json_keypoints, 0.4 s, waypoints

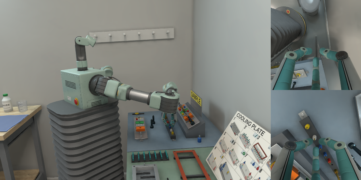R 418 -366 922, 0 0 -100, 14 99 0, 20, tips 0 -18 146, 15 9 146, -15 9 146. L 378 260 985, 0 0 -100, 39 92 0, 23, tips 0 20 147, 17 -10 147, -17 -10 146. Base. Camera -593 -1238 1502, 62 74 -25, 76 -65 -6
{"right": {"points": [418.8, -366.3, 1042.3, 415.5, -385.4, 922.3, 421.1, -346.3, 922.4], "thumb": [0.0, -17.9, 146.1], "index": [15.3, 8.7, 146.1], "middle": [-15.5, 8.9, 146.2]}, "left": {"points": [377.9, 260.7, 1104.7, 386.6, 280.4, 984.7, 369.9, 240.5, 984.8], "thumb": [0.0, 19.9, 146.8], "index": [16.9, -9.9, 146.5], "middle": [-16.8, -9.5, 146.4]}, "base": [0.0, 0.0, 0.000]}

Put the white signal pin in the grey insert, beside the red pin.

{"right": {"points": [420.1, -369.5, 1010.3, 417.0, -389.3, 890.4, 423.1, -350.6, 890.3], "thumb": [0.0, -17.6, 145.5], "index": [14.2, 8.0, 146.2], "middle": [-15.5, 9.1, 146.2]}, "left": {"points": [378.0, 261.6, 1104.5, 387.2, 281.4, 984.5, 369.7, 241.2, 984.5], "thumb": [0.0, 19.4, 146.1], "index": [17.4, -9.8, 147.1], "middle": [-17.6, -10.3, 147.0]}}
